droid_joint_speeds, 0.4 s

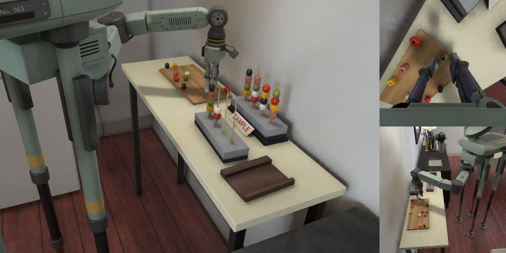R joints -44 97 81 100 81 98 18, 727 -56 71, 0 0 -100, -97 -25 0, 33. Torso joints 596. Base. Camera -249 -710 598, 67 52 -53, 63 -78 4

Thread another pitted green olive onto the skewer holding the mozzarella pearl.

[-0.02, -0.07, 0.07, 0.06, 0.08, -0.08, 0.00, 0.72, 0.000, 0.000, 0.000, 0.000]
